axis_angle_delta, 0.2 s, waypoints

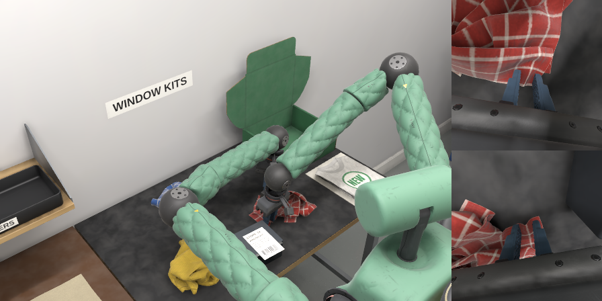R 598 -100 14, 14 1 -99, -7 100 0, 20. L 704 -201 15, -16 24 -96, 85 53 0, 21. Base. Camera -289 776 1223, 63 -50 -59, -62 -78 -2

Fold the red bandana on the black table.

right position: 0.0 0.0 -0.2; rotation: -0.86 0.50 0.01 0.5; gripper: 1.5
left position: 0.0 0.0 -0.3; gripper: 1.6
base: 0.0 0.0 0.0
